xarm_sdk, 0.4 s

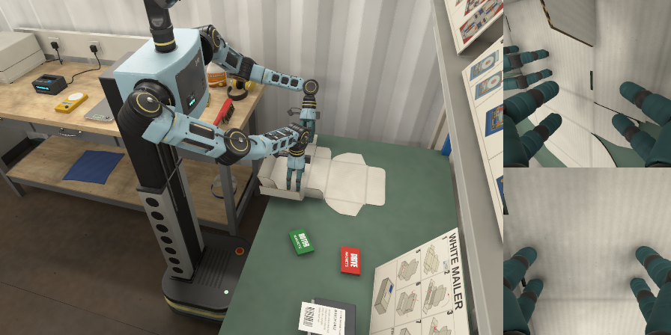R 430 102 876, 0 0 -100, 2 100 0, 95, tips 19 -56 131, 19 55 131, -19 55 132, -19 -56 131. L 443 295 922, 3 -61 -79, 6 79 -61, 56, tips 18 38 126, 19 -34 126, -19 -34 126, -19 34 126. Base. Camera 563 -888 1846, -22 71 -67, 97 25 -6
right.set_servo_cartesian([430.5, 102.1, 875.9, 179.8, 0.3, 179.0])
right.set_gripper_position(723)
right.move_thumb(18.8, -56.3, 131.3)
right.move_index(18.6, 54.9, 131.4)
right.move_middle(-18.6, 54.6, 131.6)
right.move_ring(-18.6, -55.8, 131.3)
left.set_servo_cartesian([442.5, 294.9, 921.5, -142.4, 3.8, 178.2])
left.set_gripper_position(423)
left.move_thumb(18.4, 37.9, 126.3)
left.move_index(18.6, -33.9, 126.3)
left.move_middle(-18.6, -34.0, 126.3)
left.move_ring(-18.6, 34.1, 126.4)
base.move(0.0, 0.0, 0.0)

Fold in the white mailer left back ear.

right.set_servo_cartesian([430.8, 98.1, 862.3, 179.9, 0.1, 178.8])
right.set_gripper_position(735)
right.move_thumb(18.8, -56.0, 132.0)
right.move_index(18.6, 55.4, 132.0)
right.move_middle(-18.6, 56.7, 131.6)
right.move_ring(-18.6, -55.9, 132.1)
left.set_servo_cartesian([507.3, 312.5, 892.9, -146.5, 7.4, 178.4])
left.set_gripper_position(348)
left.move_thumb(18.1, 31.0, 114.3)
left.move_index(18.6, -31.6, 115.2)
left.move_middle(-18.6, -31.6, 115.2)
left.move_ring(-18.6, 31.6, 115.3)
base.move(0.0, 0.1, 0.0)
